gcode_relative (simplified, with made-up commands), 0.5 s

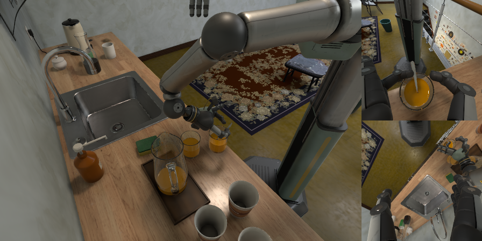R 480 79 495, 0 0 -100, 0 100 0, 126, tips 0 -75 145, 23 74 147, 0 74 147, -23 74 147. L 341 293 127, -79 -29 -53, -35 94 0, 30, tips 0 25 129, 23 -101 131, 0 -23 130, -23 -99 132. Camera 350 888 716, 20 -70 -69, -97 -24 -5

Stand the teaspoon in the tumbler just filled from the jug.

T2 G91 G1 X-0.8 Y0.3 Z72.4
